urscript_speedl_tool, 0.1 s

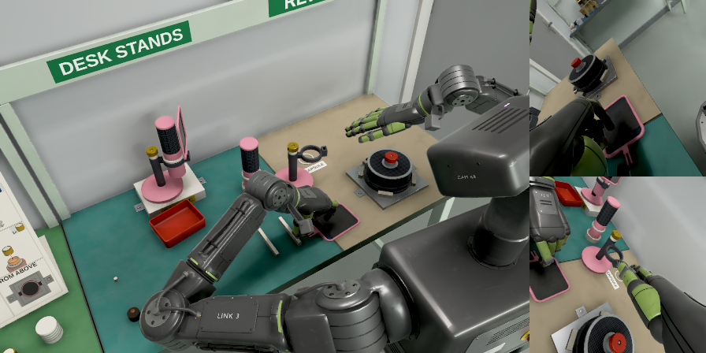R 259 705 778, 1 100 -1, -88 1 48, 30, tips 56 104 75, 27 144 97, 4 153 102, -17 145 98, -40 122 85. L 83 822 649, 6 100 4, -83 7 -55, 30, tips 16 -16 107, 16 -78 108, 7 -44 74, -9 -40 66, -22 -39 60. Base. Camera 1647, -3 71 71, 100 4 0

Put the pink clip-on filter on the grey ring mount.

speedl(in_tool([0.000, 0.000, 0.000, 0.00, 0.00, 0.00]), a=5) # right
rq_move(176) # right
set_thumb([0.000, 0.000, 0.000]) # right
set_index([0.000, 0.000, 0.000]) # right
set_middle([0.000, 0.000, 0.000]) # right
set_ring([0.000, 0.000, 0.000]) # right
set_little([0.000, 0.000, 0.000]) # right
speedl(in_tool([-0.002, 0.010, 0.067, 0.00, 0.00, 0.00]), a=5) # left
rq_move(176) # left
set_thumb([0.000, 0.000, 0.000]) # left
set_index([0.000, 0.000, 0.000]) # left
set_middle([0.000, 0.000, 0.000]) # left
set_ring([0.000, 0.000, 0.000]) # left
set_little([0.000, 0.000, 0.000]) # left
set_base([0.000, 0.000, 0.00])
